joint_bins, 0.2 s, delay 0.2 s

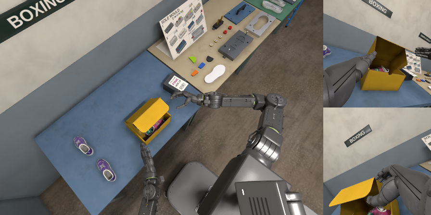R joints 0 72 -13 129 26 -13 115, 490 -201 262, 35 89 -29, 94 -32 16, 47, tips 12 11 104, 18 70 105, 3 71 105, -10 71 102, -23 71 92. L joints 21 56 -60 128 -20 -20 133, 417 39 135, 12 -91 -40, -98 -6 -18, 26, tips 47 -87 63, 23 -122 80, 3 -129 85, -15 -120 85, -34 -103 72. Torso joints 732. Base. Camera 303 137 1084, 25 -30 -92, -76 -64 1

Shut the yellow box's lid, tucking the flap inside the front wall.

181 102 100 122 149 85 88 146 128 128 128 128 128 128 128 128 128 128 128 128 128 128 128 163 122 101 129 156 111 95 80 128 128 128 128 128 128 128 128 128 128 128 128 128 128 128 127 128 128 128
